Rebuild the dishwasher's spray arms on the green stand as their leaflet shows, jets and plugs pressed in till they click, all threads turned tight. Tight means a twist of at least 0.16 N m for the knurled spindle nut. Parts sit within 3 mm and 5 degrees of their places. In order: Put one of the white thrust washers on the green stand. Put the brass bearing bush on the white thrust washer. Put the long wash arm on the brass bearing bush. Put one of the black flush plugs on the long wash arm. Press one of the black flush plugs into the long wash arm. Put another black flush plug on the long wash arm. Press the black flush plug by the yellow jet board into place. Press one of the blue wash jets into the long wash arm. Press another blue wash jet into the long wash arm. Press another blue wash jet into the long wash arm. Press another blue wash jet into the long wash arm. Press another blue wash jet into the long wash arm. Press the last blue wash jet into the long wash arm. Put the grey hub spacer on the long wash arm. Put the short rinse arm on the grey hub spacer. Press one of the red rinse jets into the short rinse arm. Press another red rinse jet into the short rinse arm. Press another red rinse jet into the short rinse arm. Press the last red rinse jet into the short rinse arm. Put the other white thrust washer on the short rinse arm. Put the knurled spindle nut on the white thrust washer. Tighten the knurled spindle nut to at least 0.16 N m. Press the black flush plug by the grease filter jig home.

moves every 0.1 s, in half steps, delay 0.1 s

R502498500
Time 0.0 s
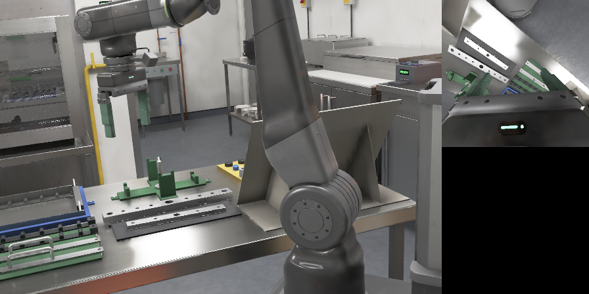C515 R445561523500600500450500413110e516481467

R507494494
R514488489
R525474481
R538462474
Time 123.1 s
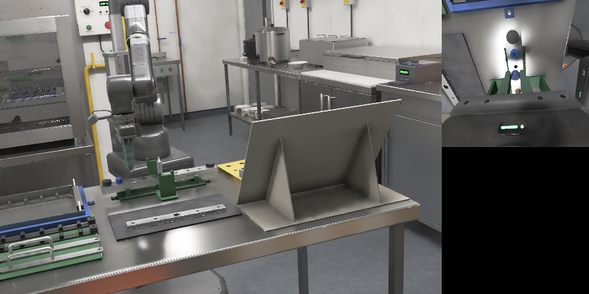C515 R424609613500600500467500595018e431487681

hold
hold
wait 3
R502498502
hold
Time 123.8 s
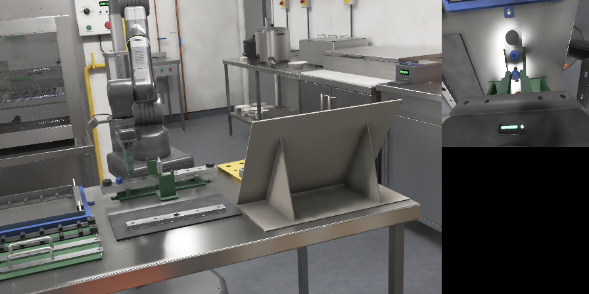C515 R424611613500600500467500595018e432488680

hold
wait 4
R501510504
R501522506
R501526504
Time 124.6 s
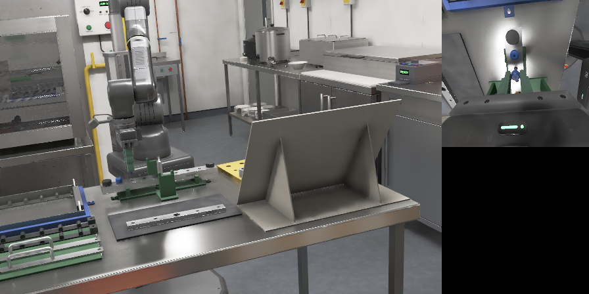C515 R424612614500600500467500595018e432488679

R500524502
R500522502
R500520502
R500520502
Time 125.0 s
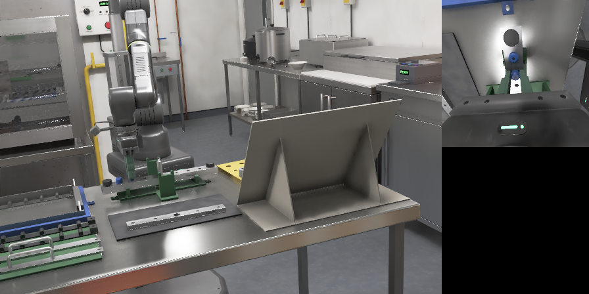C515 R424617614500600500467500595018e432490675

R500524502
hold
hold
R500510502
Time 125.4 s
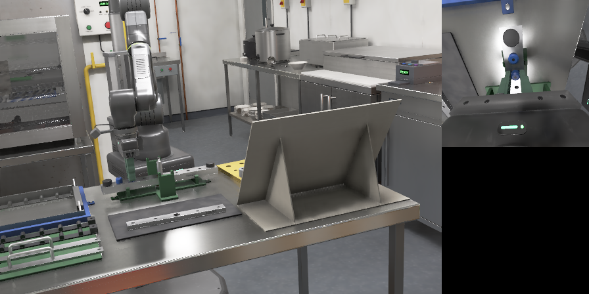C515 R424619614500600500467500595018e432491674

R500502502
R500496502
R500490502
R500488502
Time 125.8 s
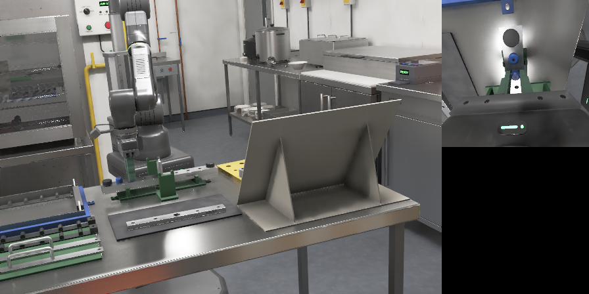C515 R424619614500600500467500595018e432491675

hold
hold
hold
R500502502
R500506502500500498510
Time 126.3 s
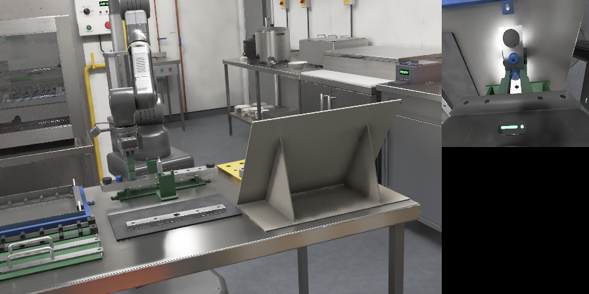C515 R424618614500600500467500595018e432490675

R500504502
hold
hold
hold
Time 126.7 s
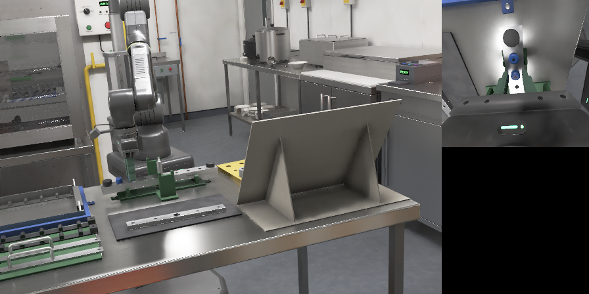C515 R424619614501600500467500595028e432491674

hold
R501484504
R501466504
R505444505
R514432507
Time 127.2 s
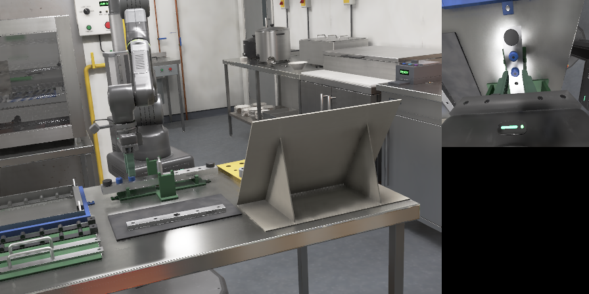C515 R425614614501600500467500595028e432489677

R527438513
R540456518
R556476525
R570492533500500500507
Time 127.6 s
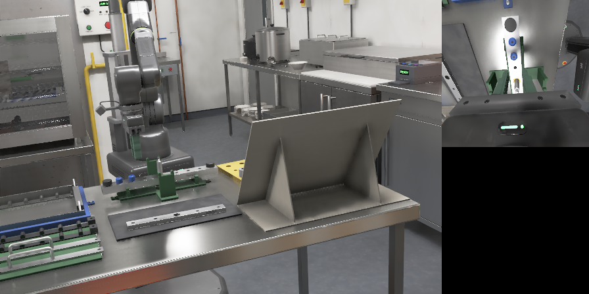C515 R432602617500600500467500595028e432485688

R583502536
R592506538
R594508540
R592508540
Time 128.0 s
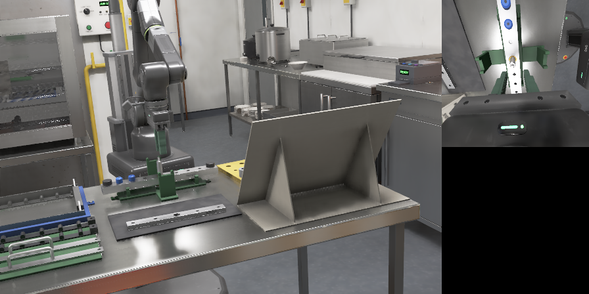C515 R450602625500600500467500595035e437483694

R592508540
R594510540
R594510540
R592508540
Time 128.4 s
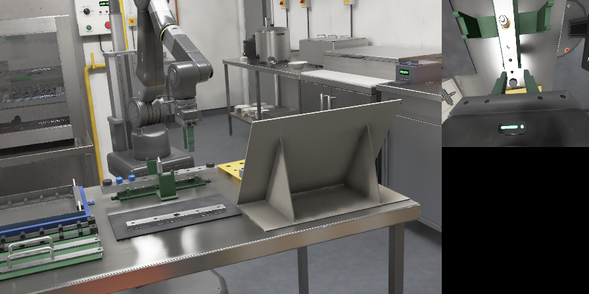C515 R471605634500600500467500595035e444484697

R592508540
R594510540
R594510538
R592508538
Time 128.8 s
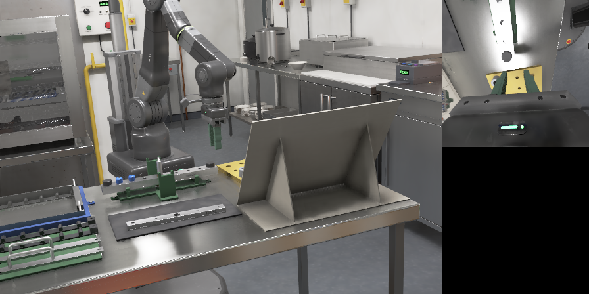C515 R492607642500600500467500595035e452485699

R594508538
R592510540
R590512539
R585514536
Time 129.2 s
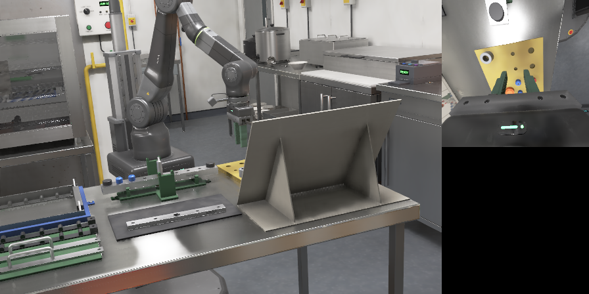C515 R512609651500600500467500595035e462488700

R567524529
R547532521
R525534511
R509532504
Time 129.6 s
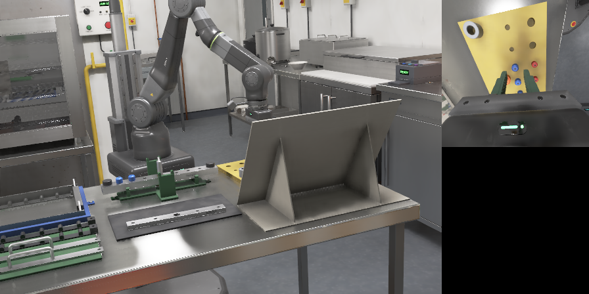C515 R526615657500600500467500595035e473492700

R500518500
R498504500
hold
hold
hold
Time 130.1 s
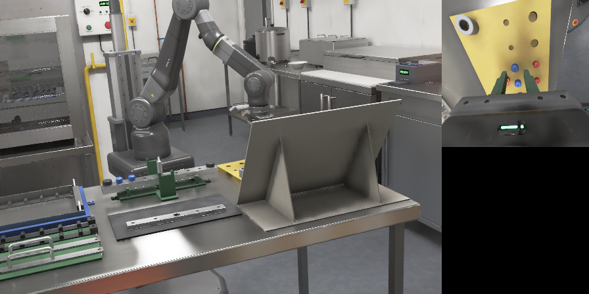C515 R527618657500600500467500595035e476494699

hold
hold
R496498499
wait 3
R496508501
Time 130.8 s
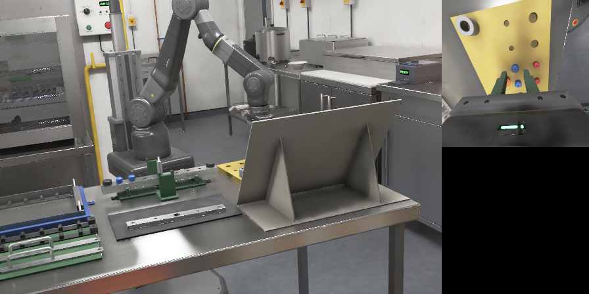C515 R527618657500600500467500595035e476494699

R496520501
R498528498
R498532498500502502500
R498530500
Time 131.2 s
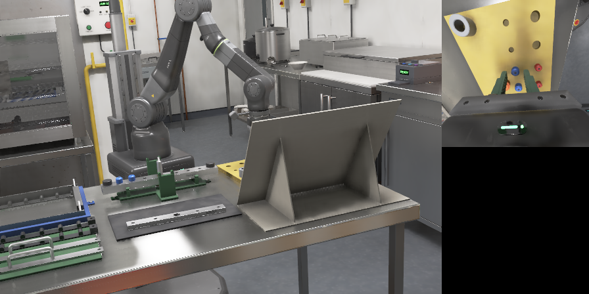C515 R526623657500600500468500595035e478496698

R498522500
R496510501
hold
R498498500
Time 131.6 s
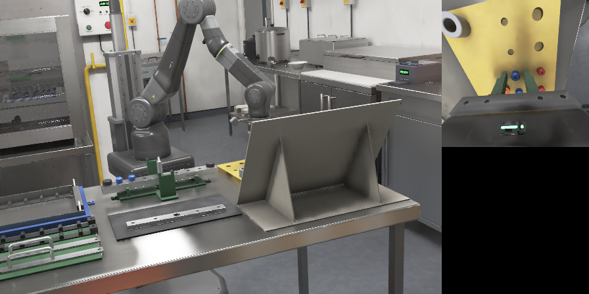C515 R526627657499600500468500595035e481498697

R498498500500500498465
hold
hold
hold
hold
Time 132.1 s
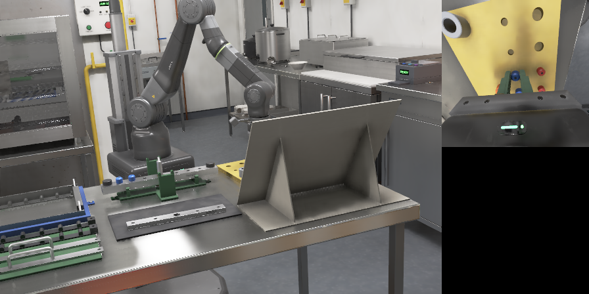C515 R526627657500600500468500595018e481498697

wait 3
R498484500
R496468501
R487460497
R471462490
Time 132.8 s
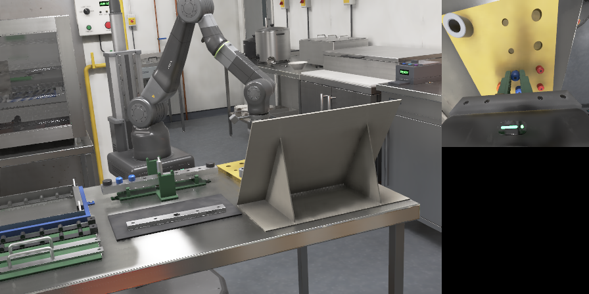C515 R526624657500600500468500595018e479497698

R444464477
R422468467
R409472464
R405474462500498502500
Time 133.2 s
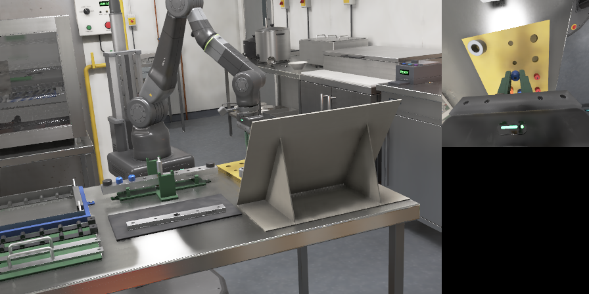C515 R515616652501600500468500595018e469491698

R404474460
R404474460
R404474460
R404474460
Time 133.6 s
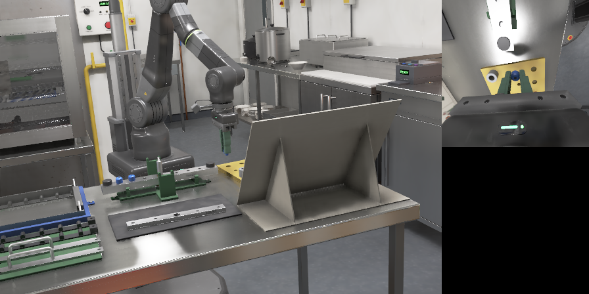C515 R494611643500600501467499595018e457487696

R404474460
R406476460
R406476460
R406474460
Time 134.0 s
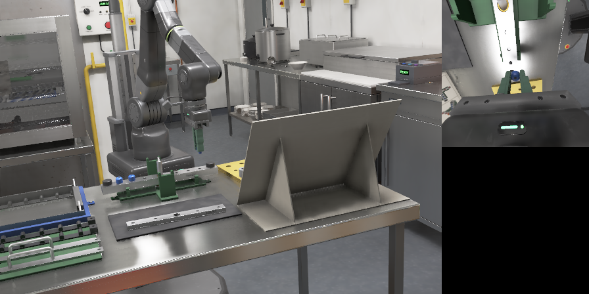C515 R474605634500600501467499595018e446484696

R404474460
R406476458
R408476460
R413480463
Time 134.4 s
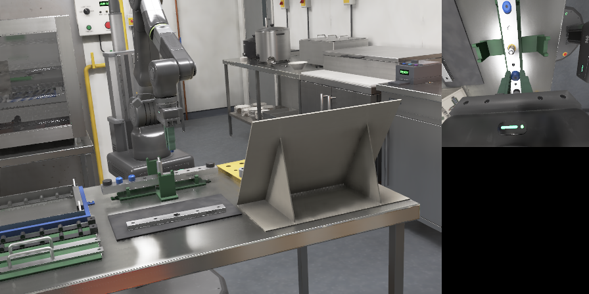C515 R453600625500600501467499595018e438483695

R427496470
R444516477
R462540483
R475554489
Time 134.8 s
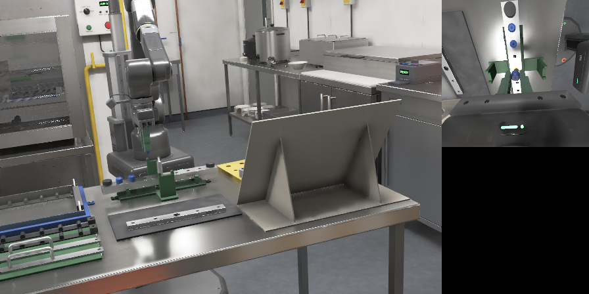C515 R436599618500600501467499595018e434484691

R487552497
R496540501
R500520502
hold
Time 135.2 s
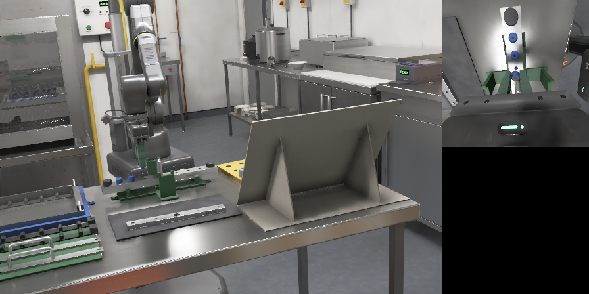C515 R433610616500600501467499595018e435487682

hold
hold
R500500502
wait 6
R503498504
hold
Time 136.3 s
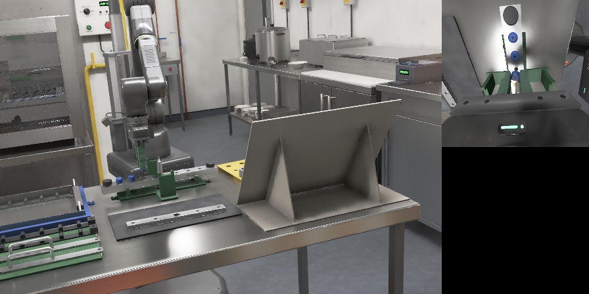C515 R433611616500600500467499595018e435487682

hold
hold
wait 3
R498512502
R498524502500500498500
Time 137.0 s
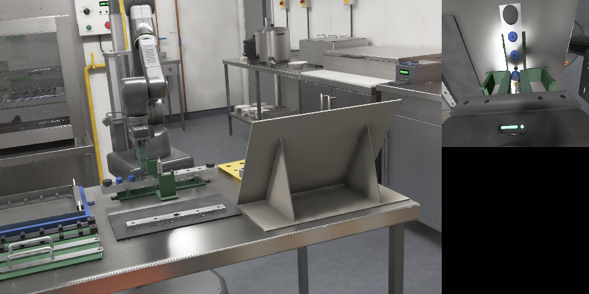C515 R433611616500600500467500595018e435487682

R498526502
R500524502
R501522504
R500518502
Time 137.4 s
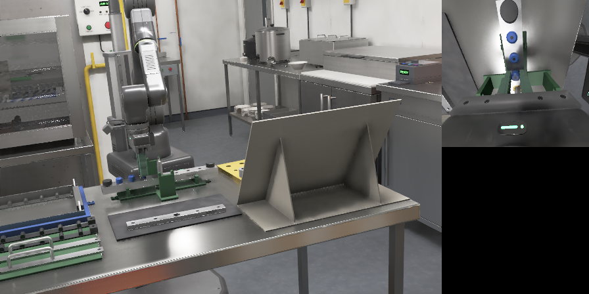C515 R433617617500600501467500595018e436489678

R500520502
R500524502
hold
hold
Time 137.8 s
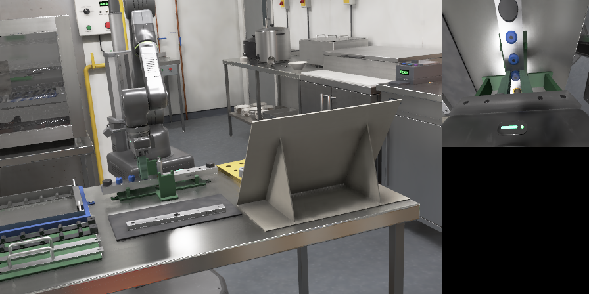C515 R433619617501600500467500595018e436490676

R500510502
R500502502
R500496502
R500490502
R500488502
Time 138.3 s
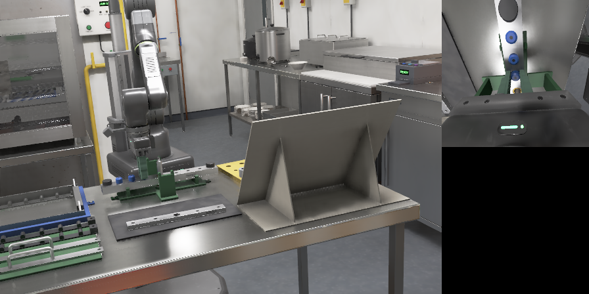C515 R433619617500600500467500595018e436490677

hold
hold
hold
R500502502
R500506502500500500510
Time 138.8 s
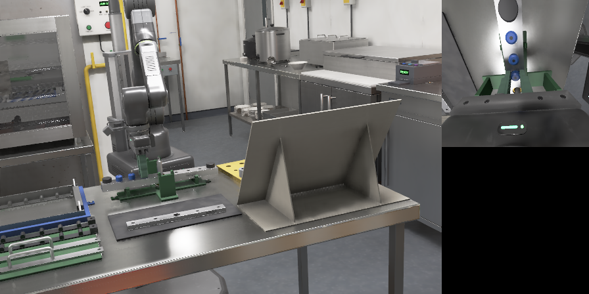C515 R433618617500600500467500595018e436489677

hold
hold
hold
hold
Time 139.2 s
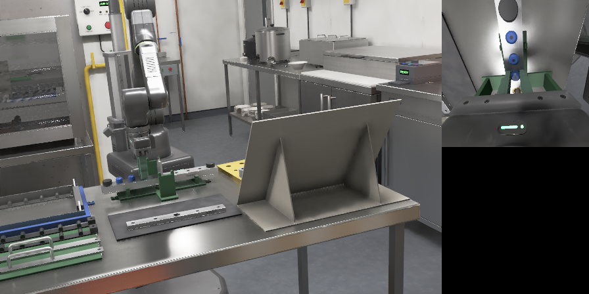C515 R433619617500600501467500595018e436490677

hold
hold
hold
R498500502
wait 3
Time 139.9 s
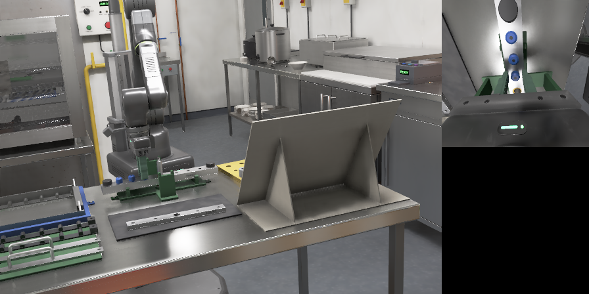C515 R433619617500600501467500595028e436490677

R500484502
R502464502
R507444505
R514432507
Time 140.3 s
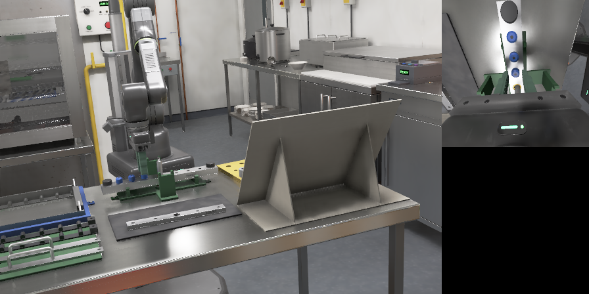C515 R433614617500600501467500595028e435489679

R525440513
R539456519500498500500
R556478525500490500500
R570496533500484500507
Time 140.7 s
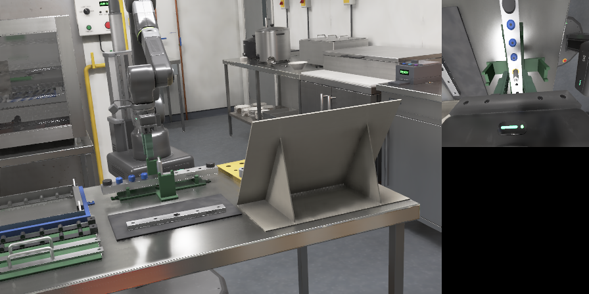C515 R440602620500600500466500594028e435484690

R581506536500482500500
R590510539500484500500
R592512542500484498500
R592512542500484498500
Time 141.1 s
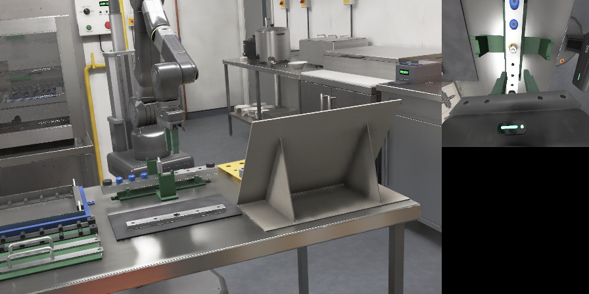C515 R459604628499600500454500589035e440484694

R592512540500486498500
R592514540502486498500
R590514541502484500500
R592512540500484500500
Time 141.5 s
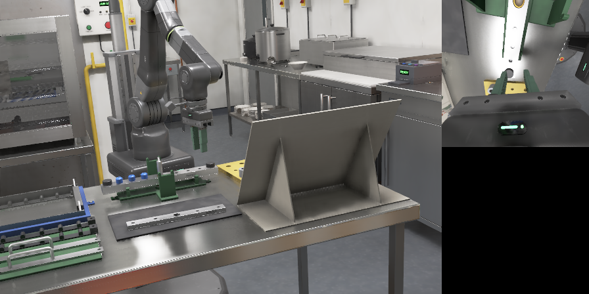C515 R479607637500600500444500583035e448484697

R592512540500486498500
R592512540500486498500
R592512540502484498500
R592512540502484498500
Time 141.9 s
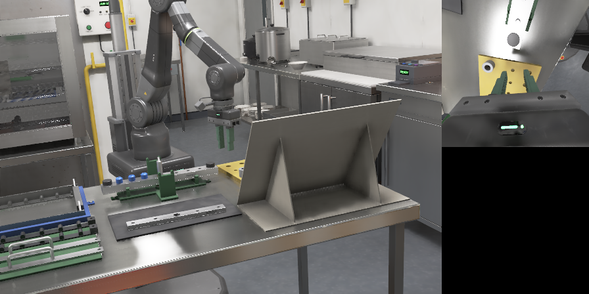C515 R500610646500600500435500576035e457486698

R590514539500486498500
R590512539500484498500
R592512540502484500500
R590514539502484500500
